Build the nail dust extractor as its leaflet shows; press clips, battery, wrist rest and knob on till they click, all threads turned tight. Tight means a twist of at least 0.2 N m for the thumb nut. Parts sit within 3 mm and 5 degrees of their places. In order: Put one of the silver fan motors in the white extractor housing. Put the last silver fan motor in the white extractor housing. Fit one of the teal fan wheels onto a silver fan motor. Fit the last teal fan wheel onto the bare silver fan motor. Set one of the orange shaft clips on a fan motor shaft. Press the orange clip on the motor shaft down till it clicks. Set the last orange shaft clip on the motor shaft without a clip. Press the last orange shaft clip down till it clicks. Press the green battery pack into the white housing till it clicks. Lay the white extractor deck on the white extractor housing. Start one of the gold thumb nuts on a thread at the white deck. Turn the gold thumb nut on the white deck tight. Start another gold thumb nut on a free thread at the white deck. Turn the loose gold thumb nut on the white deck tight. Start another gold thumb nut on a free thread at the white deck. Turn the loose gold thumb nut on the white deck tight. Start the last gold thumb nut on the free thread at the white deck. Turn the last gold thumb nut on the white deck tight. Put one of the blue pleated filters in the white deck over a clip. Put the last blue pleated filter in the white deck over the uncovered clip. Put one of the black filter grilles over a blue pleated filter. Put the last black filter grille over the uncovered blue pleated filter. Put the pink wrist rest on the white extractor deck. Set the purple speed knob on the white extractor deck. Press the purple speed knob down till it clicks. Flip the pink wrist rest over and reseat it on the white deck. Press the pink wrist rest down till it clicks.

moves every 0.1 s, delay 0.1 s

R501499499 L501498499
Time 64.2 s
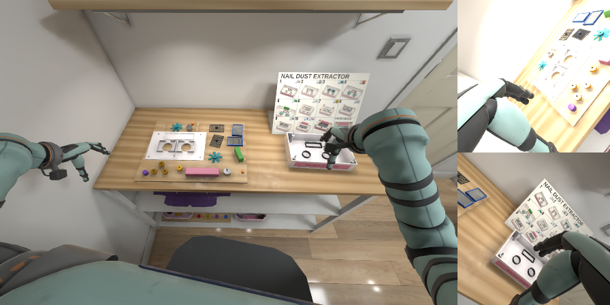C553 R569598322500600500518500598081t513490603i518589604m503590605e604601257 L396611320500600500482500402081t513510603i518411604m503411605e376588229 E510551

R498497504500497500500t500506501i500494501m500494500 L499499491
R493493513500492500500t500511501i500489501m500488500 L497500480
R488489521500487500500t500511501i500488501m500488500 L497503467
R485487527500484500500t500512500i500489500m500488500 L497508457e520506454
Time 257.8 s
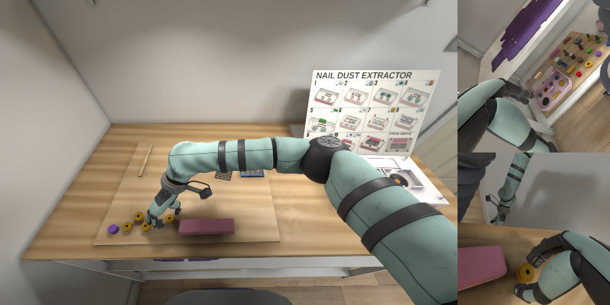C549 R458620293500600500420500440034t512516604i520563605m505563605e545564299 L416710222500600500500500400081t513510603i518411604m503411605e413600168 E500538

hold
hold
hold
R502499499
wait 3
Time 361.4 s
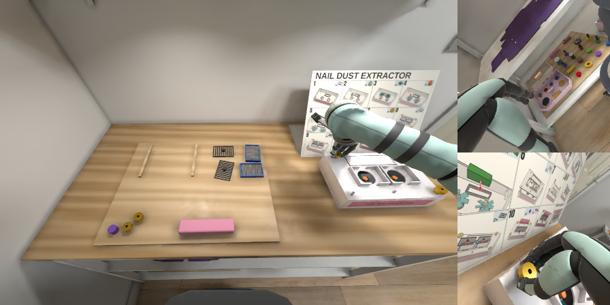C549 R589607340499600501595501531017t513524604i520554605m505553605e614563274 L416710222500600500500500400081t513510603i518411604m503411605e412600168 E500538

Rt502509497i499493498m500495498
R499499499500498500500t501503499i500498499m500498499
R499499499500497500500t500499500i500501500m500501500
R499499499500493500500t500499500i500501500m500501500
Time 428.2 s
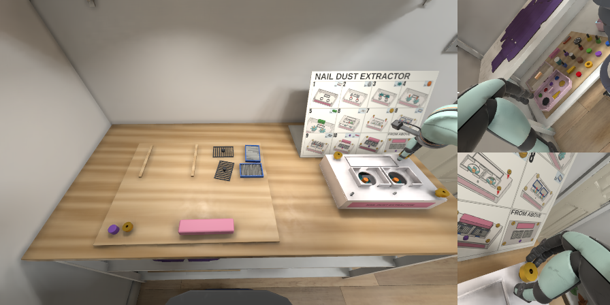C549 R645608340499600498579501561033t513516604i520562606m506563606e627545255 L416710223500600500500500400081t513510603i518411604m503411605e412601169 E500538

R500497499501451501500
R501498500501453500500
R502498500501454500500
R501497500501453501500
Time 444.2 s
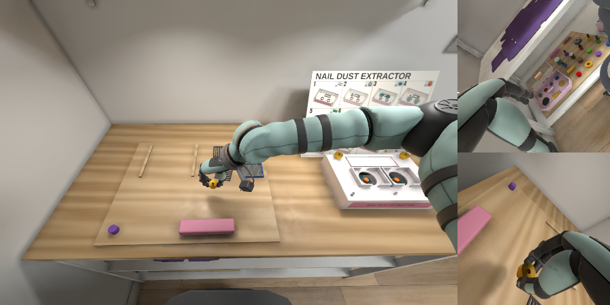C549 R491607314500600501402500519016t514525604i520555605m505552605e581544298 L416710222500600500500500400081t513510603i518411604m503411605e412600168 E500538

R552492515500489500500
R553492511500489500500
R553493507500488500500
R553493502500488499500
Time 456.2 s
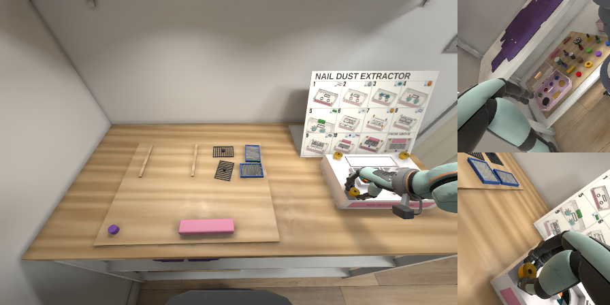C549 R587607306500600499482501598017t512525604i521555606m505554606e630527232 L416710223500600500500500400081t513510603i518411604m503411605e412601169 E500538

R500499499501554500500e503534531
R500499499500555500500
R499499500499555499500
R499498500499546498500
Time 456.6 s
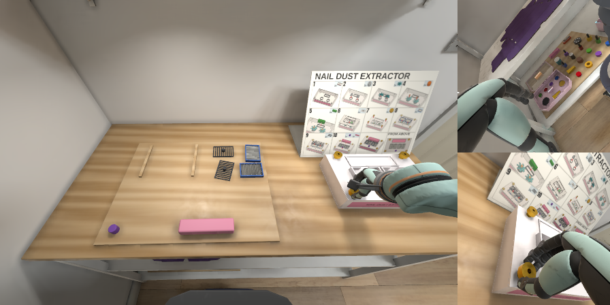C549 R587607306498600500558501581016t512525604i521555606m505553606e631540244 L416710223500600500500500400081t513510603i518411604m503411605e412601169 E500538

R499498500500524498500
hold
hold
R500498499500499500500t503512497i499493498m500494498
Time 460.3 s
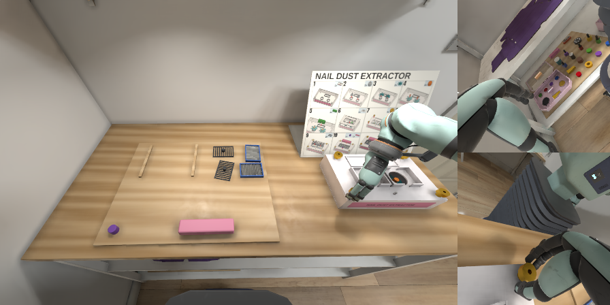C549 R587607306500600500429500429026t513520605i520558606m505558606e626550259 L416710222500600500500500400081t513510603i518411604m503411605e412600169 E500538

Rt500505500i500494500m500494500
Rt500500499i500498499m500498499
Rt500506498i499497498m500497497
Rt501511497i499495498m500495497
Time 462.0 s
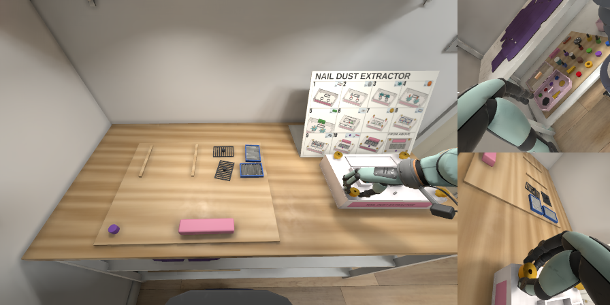C549 R587607306501600499425501566017t512525604i521554605m505554605e631529233 L416710223500600500500500400081t513510603i518411604m503411605e412601169 E500538

R500498499500532501500
R499499498500532500500
R499499499500533500500
R499498499500537500500
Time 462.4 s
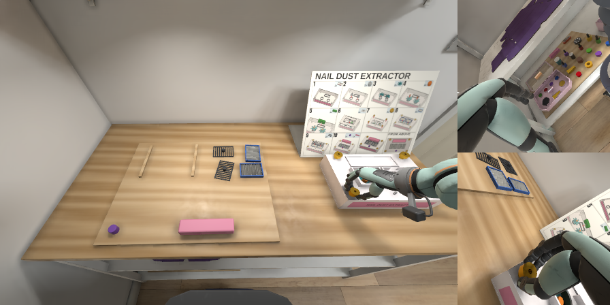C549 R587607306500600499466501594017t513525604i520554605m505554605e629526231 L416710223500600500500500400081t513510603i518411604m503411605e412601169 E500538

R500498499500543500500
R500499499501548500500e504529522
R500499499500550499500
R500499499500551499500
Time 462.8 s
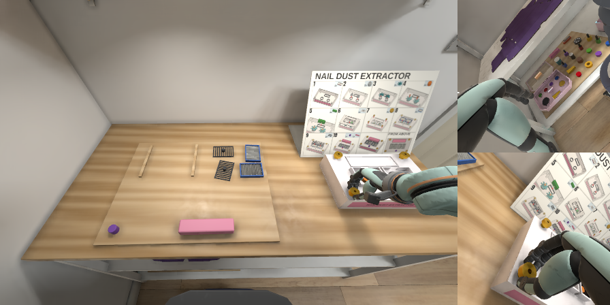C549 R587607306499600500529501596017t514525604i520555605m505554605e631533236 L416710223500600500500500400081t513510603i518411604m503411605e412600169 E500538

R500499499500550499500e490535545
R499498500499540499500
R499498500499520499500
R500498499500505499500
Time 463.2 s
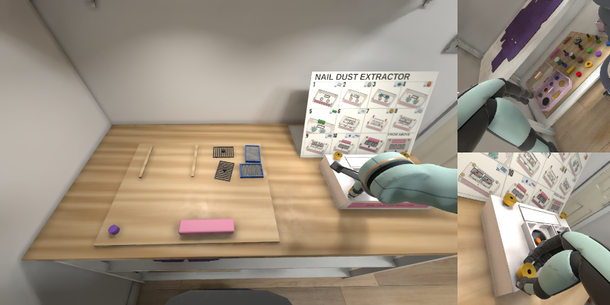C548 R587608306499600500584501554017t514524604i520554605m505553605e629547253 L416711223500600500500500400081t513510603i518411604m503411605e412601169 E500538

hold
hold
R500498499500499500500t500507498i499496499m500497499
R500499499500498500500t500501500i500499500m500499500
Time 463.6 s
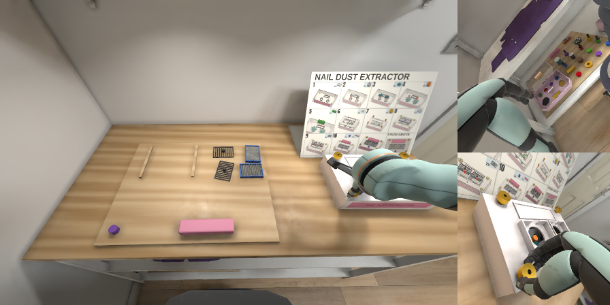C548 R587608306499600501586500551017t514524604i520554605m505553605e628548255 L416711223500600500500500400081t513510603i518411604m503411605e412601169 E500538

R500499499500497500500t500499500i500501500m500501500
R499498499500493500500t500499500i500502500m500502500
R499499499500477500500t500498500i500503500m500503500
R500499499500460500500t500498500i500503500m500503500
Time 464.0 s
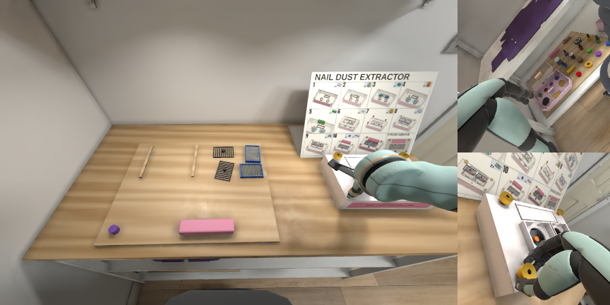C548 R587608306499600500583500556021t514522605i520555605m505555606e629548253 L416711223500600500500500400081t513510603i518411604m503411605e412601169 E500538

R500498498500452500500t500494500i500506500m500507500
R500497499501451500500t499494500m500506500
R499498500501450501500t499496500
R499498499500451501500t499499500
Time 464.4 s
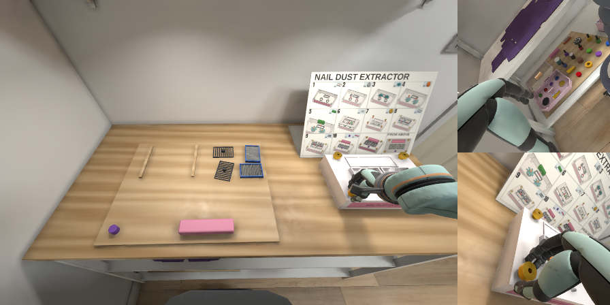C548 R587608306500600499532501595031t514517605i520561605m505561606e631536238 L416711223500600500500500400081t513510603i518411604m503411605e412601169 E500538

R499497499501457501500
R500497500501464501500
R501498500501467500500
R501498501501467500500
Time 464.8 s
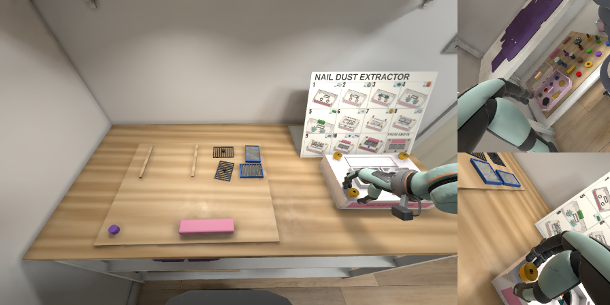C548 R587608306500600499468501595033t513516605i520562605m505563606e630527232 L416711223500600500500500400081t513510603i518411604m503411605e412601169 E500538

R501498501501467500500
R499498500500466500500
R498499499500460500500
R498498499500454500500
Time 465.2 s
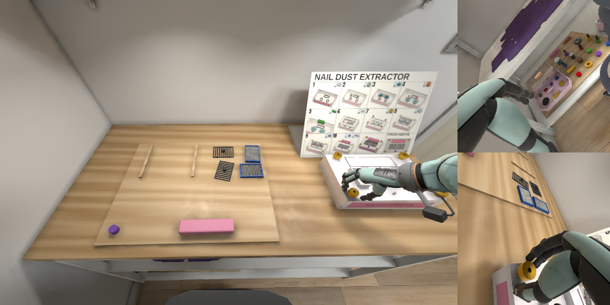C548 R587608306500600500426501568033t513516605i520562605m505563606e630529233 L416711223500600500500500400081t513510603i518411604m503411605e412601169 E500538

R498498500500451501500
R499498500500451501500e498528530
R499498499501451500500
R499498499501451499500
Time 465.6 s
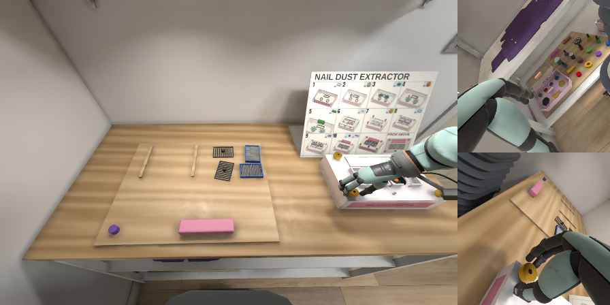C548 R587608306499600500400499502033t513516605i520562605m505563606e631541243 L416711223500600500500500400081t513510603i518411604m503411605e412601169 E500538

R499498499500451499500
R499498499500454498500
R500499499500471498500
R500499499
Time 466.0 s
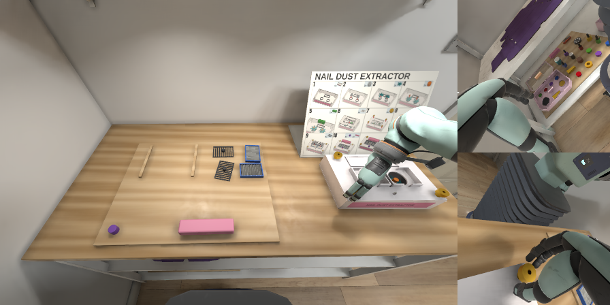C549 R587607306499600501424499435033t513516605i520562605m505563606e627550257 L416710223500600500500500400081t513510603i518411604m503411605e412601169 E500538

hold
hold
Rt500504500i500497500m500497500
Rt500506500i500494500m500494500
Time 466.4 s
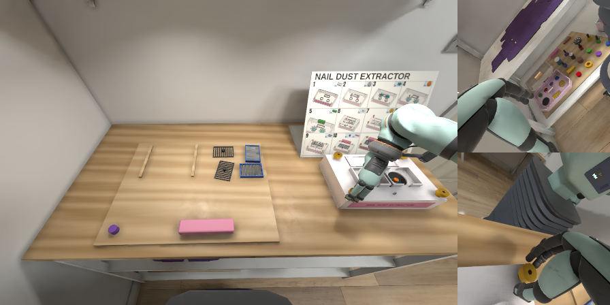C549 R587607306500600500430500429033t513516605i520562605m505563606e626551259 L416710223500600500500500400081t513510603i518411604m503411605e412601169 E500538

Rt500506500
Rt500505500i500494500m500494500
Rt500505500i500494500m500494500
Rt500500499i500494500m500494500
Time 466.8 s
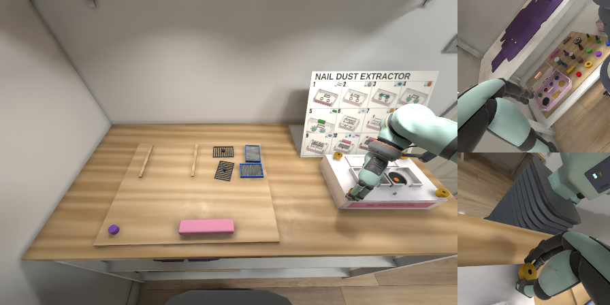C549 R587607306500600500429500429022t513522605i520556606m505557606e626551259 L416710223500600500500500400081t513510603i518411604m503411605e412601169 E500538

Rt500502499i499498499m500498499
Rt500508498i499497499m500497498
Rt501514497i499495498m500495497
Rt501515496i499494498m500494497
R500498499500503500500i499493498m500493497
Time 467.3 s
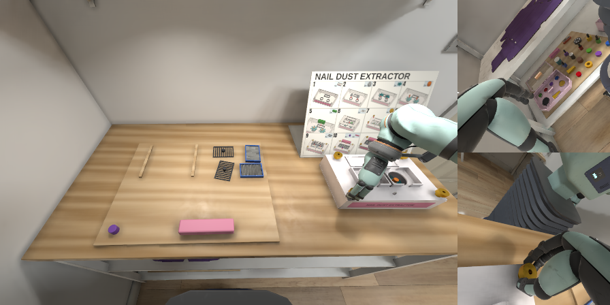C549 R587607306500600500429500429017t513524604i520554605m505554605e626551259 L416710223500600500500500400081t513510603i518411604m503411605e412601169 E500538

R499498499500521500500
R499498499500540500500i499493498
R500498498500548500500
R500498499500549500500
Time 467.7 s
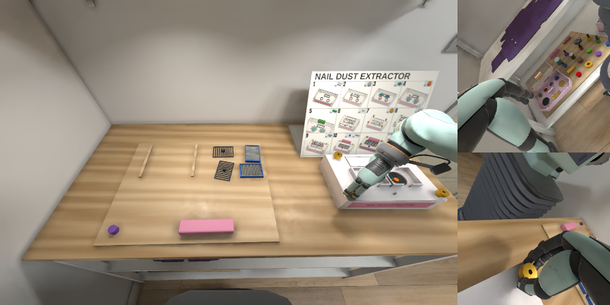C549 R587607306500600500407500463017t513524604i520553605m506554605e628548253 L416710223500600500500500400081t513510603i518411604m503411605e412601169 E500538

R499498500501549500500
R500498500501550500500
R500498499500550501500
R500499499500549500500
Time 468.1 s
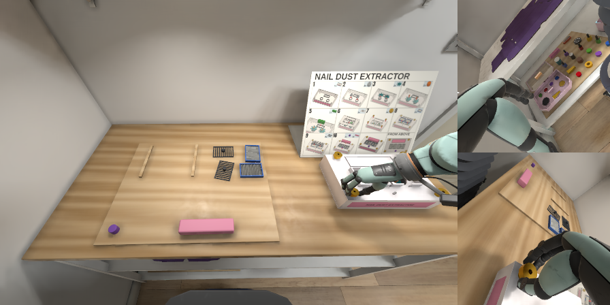C548 R587608306501600500407501537017t512524604i521553605m506555605e631537239 L416710223500600500500500400081t513510603i518411604m503411605e412601169 E500538

R500499500500542500500
R500498499501535501500
R500499499500532500500
R500499499499532500500
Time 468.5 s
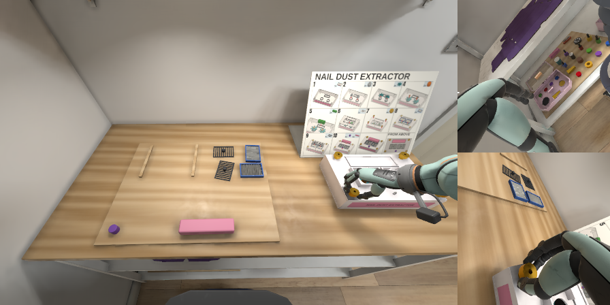C549 R587608306500600500444500583017t512525604i521553605m506555605e630527232 L416710223500600500500500400081t513510603i518411604m503411605e412601169 E500538

R500499499500533500500
R500499499500534500500
R500498500500540500500t503512497i498493498m499491497
R501499500500547500500
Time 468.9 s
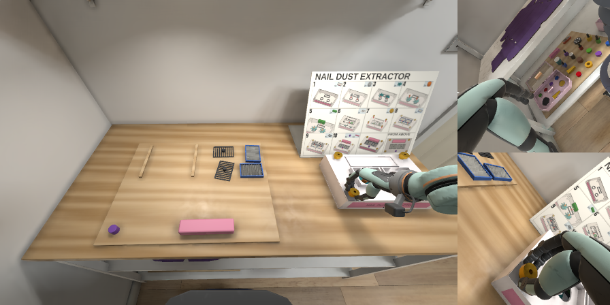C549 R587608306499600499492501600017t512525604i521553605m506555605e630527232 L416710223500600500500500400081t513510603i518411604m503411605e412601169 E500538

R501499499501550499500e504534527
R501499499500550499500
R500499499499550499500
R500499499499548499500
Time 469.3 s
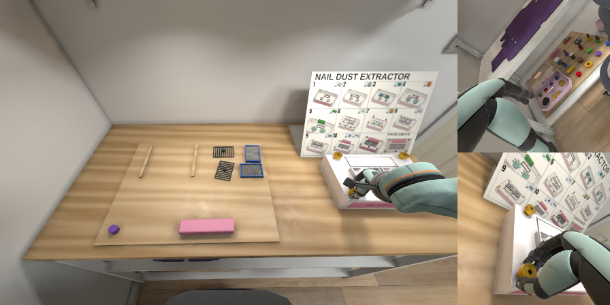C549 R587608306498600500562501578017t514524605i520553605m505554605e631540242 L416711223500600500500500400081t513510603i518411604m503411605e412601169 E500538

R500498499500530498500
R500498499500511498500t500514496m500494498
hold
hold
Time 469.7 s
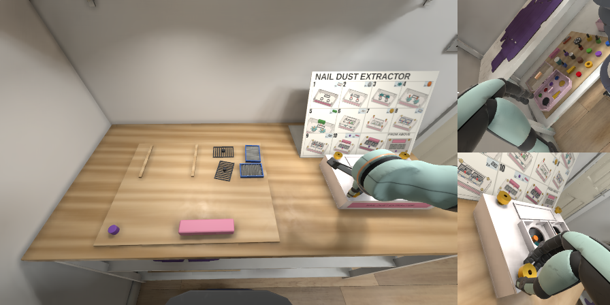C549 R587607306500600501586500550017t514524605i520553605m505553605e628549254 L416710223500600500500500400081t513510603i518411604m503411605e412601169 E500538

R500499499499499500500t500511497i499495498m500495498
R500499499499498500500t500504499i500498499m500498499
R500499498500497500500t500499500i500501500m500501500
R500499498500493500500t500499500i500501500m500501500
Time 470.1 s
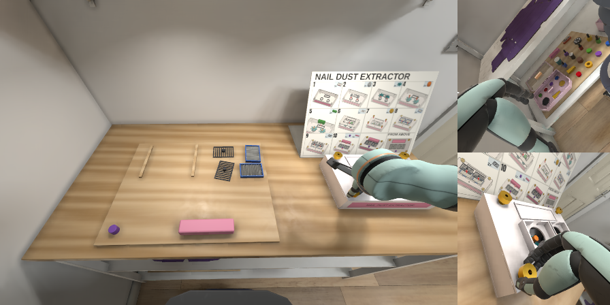C549 R587608306500600500585500552018t514523605i520554605m505554605e628549254 L416710223500600500500500400081t513510603i518411604m503411605e412601169 E500538

R500499499500477501500t500498500i500502500m500502500
R500498499500460501500t500498500i500502500m500502500
R500498498501452500500t500495500i500505500m500505500
R500498499501450500500t499494500i500506500m500506500
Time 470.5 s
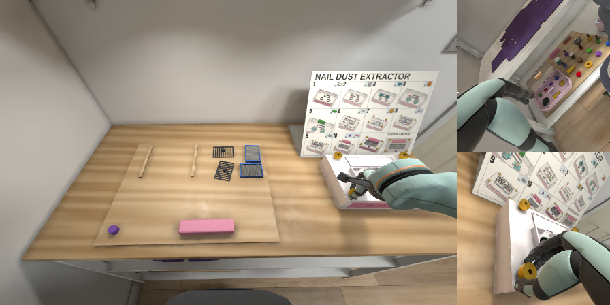C549 R587608306499600499557501582023t514521605i520556605m505556605e631545245 L416710223500600500500500400081t513510603i518411604m503411605e412601169 E500538

R499497500501449500500t499496500i500506500
R499497500501450500500i500503500
R499498499500457501500t499500500
R500498500500464501500
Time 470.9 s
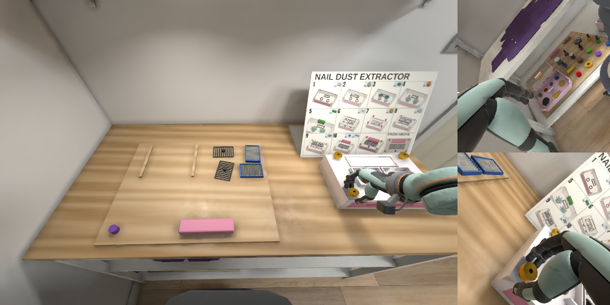C548 R587608306501600499487501599033t514516605i520562605m505562605e630529233 L416711223500600500500500400081t513510603i518411604m503411605e412601169 E500538

R501498501501467501500
R501498501501468500500
R500498500501467500500
R499498499501466500500
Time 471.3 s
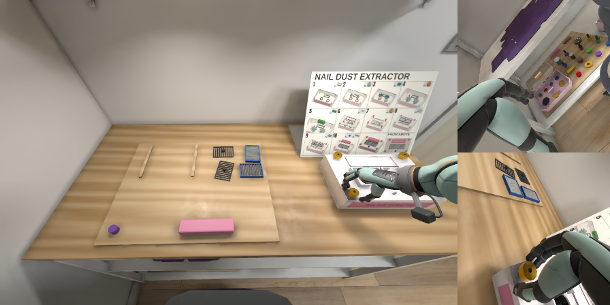C548 R587608306501600499441501581033t513516605i520562605m505562605e630527232 L416711223500600500500500400081t513510603i518411604m503411605e412601169 E500538

R499498500501460500500
R498498500500453501500
R498498499500451501500e502530524
R499498499500451500500
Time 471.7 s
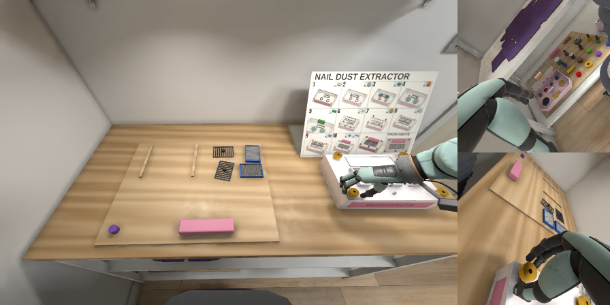C548 R587608306500600500404500530033t513516605i520562605m505562605e631535237 L416711223500600500500500400081t513510603i518411604m503411605e412601169 E500538

R499498499500451499500
R499498499500451499500
R499499499500451499500e488519536
R499499499500454499500
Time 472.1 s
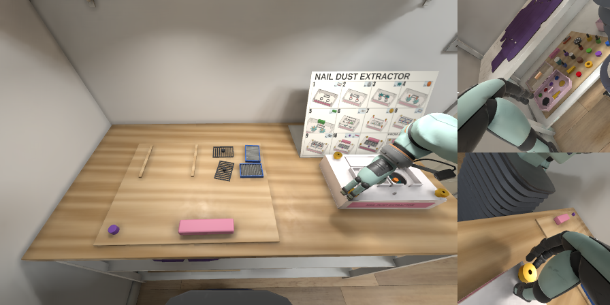C549 R587608306499600500410499457033t513516605i520562605m505562605e629548250 L416710223500600500500500400081t513510603i518411604m503411605e412601169 E500538

R499498499500471499500
R500498499
hold
R500498498500500499500
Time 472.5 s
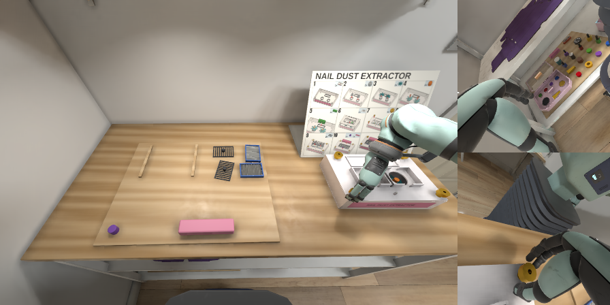C549 R587607306499600500430499429033t513516605i520562605m505562605e626551258 L416710222500600500500500400081t513510603i518411604m503411605e412600168 E500538

Rt500504500i500497500m500497500
Rt500506500i500495500m500495500
Rt500506500i500495500m500495500
Rt500506500i500495500m500495500
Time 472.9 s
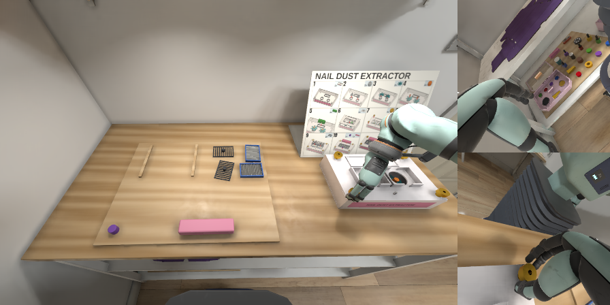C549 R587607306500600500430500429026t513520605i520559605m505559605e626551258 L416710222500600500500500400081t513510603i518411604m503411605e412600169 E500538

Rt500505500i500495500m500495500
Rt500500499i500495500m500495500
Ri500494500m500499500
Rt500506499i499498500m500498499
R500499500t501512498i499497499m500496498
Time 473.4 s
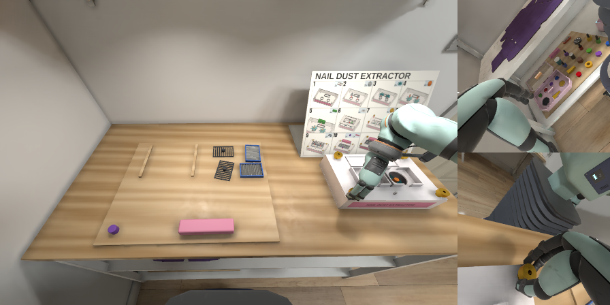C549 R587607306500600500430500429020t513521604i521553606m505554606e626551259 L416710223500600500500500400081t513510603i518411604m503411605e412600169 E500538

Rt501516497i499496498m500494498
R500499499500503500500t501512497m500495498
R499499499500521500500
R499499498500540500500
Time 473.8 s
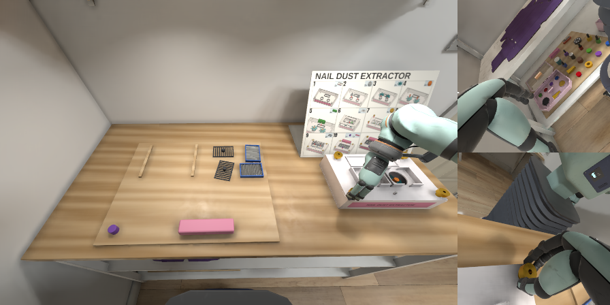C549 R587607306500600500426500433017t512524605i520554605m505554605e626551258 L416710222500600500500500400081t513510603i518411604m503411605e412600168 E500538

R500499498500548500500t502512497i499494498
R500499499500550500500t502514496m500494498
R500499499500550500500t503515495i499494498m500493497
R500499499500550500500t503515496
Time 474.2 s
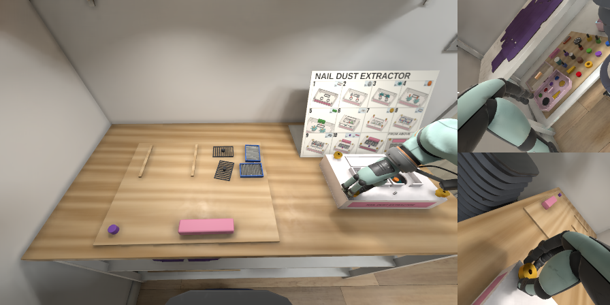C549 R587607306500600500400500499017t512524605i520554605m505554605e631544245 L416710223500600500500500400081t513510603i518411604m503411605e412600169 E500538

R500499499500550500500i498493498
R500499499500548500500t503514496
R500499499500542500500
R500499499501536500500
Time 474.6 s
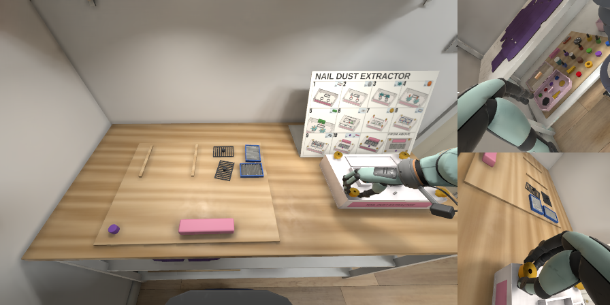C549 R587608306501600499425501566017t513525604i520555605m506554605e631531234 L416710223500600500500500400081t513510603i518411604m503411605e412601169 E500538

R499499499500533501500
R499499499500532501500
R499499499500532500500
R499499499500534500500
